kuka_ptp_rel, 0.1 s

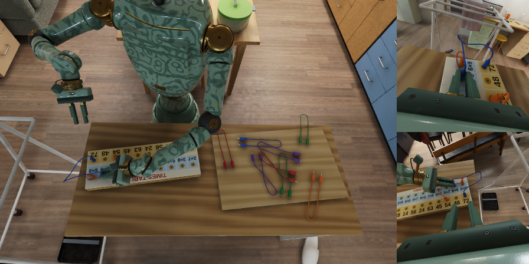R joints 64 54 -56 131 77 -88 -112, 489 -162 1077, 62 33 -71, 47 -88 0, 25. L joints 61 15 -62 62 -95 46 -65, 620 -34 942, 31 -82 -48, -94 -35 -1, 13. Torso joints 354. Base. Camera 763 375 1849, -45 -12 -89, -33 94 4

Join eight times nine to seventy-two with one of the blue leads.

L: PTP_REL {A1 -0.18, A2 -0.09, A3 0.05, A4 -0.24, A5 0.16, A6 -0.08, A7 -0.38}
L: GRIP(0.0)
